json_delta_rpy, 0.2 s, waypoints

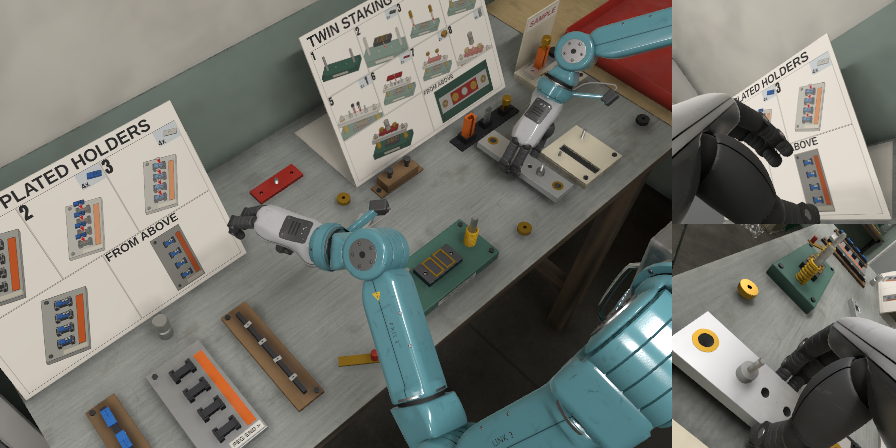R 471 -197 28, 0 -1 -100, -4 100 -1, 41, tips 16 18 125, 21 74 125, 4 75 126. L 564 331 170, 54 10 -84, -70 -51 -50, 49, tips 15 -15 124, 21 -79 125, 4 -79 125. Base. Camera 29 614 1006, 46 -37 -81, -64 -77 -2

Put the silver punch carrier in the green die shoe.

{"right": {"position": {"x": -3.1, "y": 16.7, "z": 33.4}, "rotation": {"roll": 0.0, "pitch": 0.0, "yaw": -4.7}, "grip": 0.28, "thumb": {"thumb_x": 2.9, "thumb_y": 38.5, "thumb_z": -13.3}, "index": {"index_x": -0.4, "index_y": -25.1, "index_z": -7.1}, "middle": {"middle_x": 0.2, "middle_y": -15.7, "middle_z": -4.5}}, "left": {"position": {"x": -0.5, "y": 0.1, "z": 0.4}, "grip": 0.52, "thumb": {"thumb_x": 0.1, "thumb_y": 0.4, "thumb_z": 0.0}, "index": {"index_x": 0.0, "index_y": -0.2, "index_z": 0.0}, "middle": {"middle_x": 0.0, "middle_y": -0.2, "middle_z": 0.0}}, "base": {"forward": 0.1, "left": -0.1, "turn_left": 0.0}}
